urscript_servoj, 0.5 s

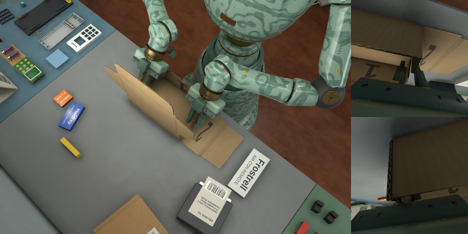R joints 22 22 -50 107 24 -91 81, 466 -111 31, 61 1 -79, -1 100 0, 9. L joints 37 29 -66 109 44 -99 97, 454 114 40, 49 -1 -87, 0 100 0, 24. Torso joints 356. Base. Camera 791 316 935, -32 -26 -91, -65 76 1
servoj([0.3808, 0.3773, -0.8756, 1.8654, 0.4107, -1.5933, 1.4110]) # right
rq_move(235) # right
servoj([0.6502, 0.5106, -1.1438, 1.9008, 0.7635, -1.7287, 1.6902]) # left
rq_move(198) # left
set_torso([0.356])
set_base([0.000, 0.000, 0.0000])

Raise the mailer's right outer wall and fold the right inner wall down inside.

servoj([0.3662, 0.4310, -0.8700, 1.8700, 0.3878, -1.5186, 1.4051]) # right
rq_move(255) # right
servoj([0.7562, 0.6457, -0.9592, 2.0115, 1.3235, -2.0160, 1.6801]) # left
rq_move(236) # left
set_base([0.000, 0.000, 0.0005])
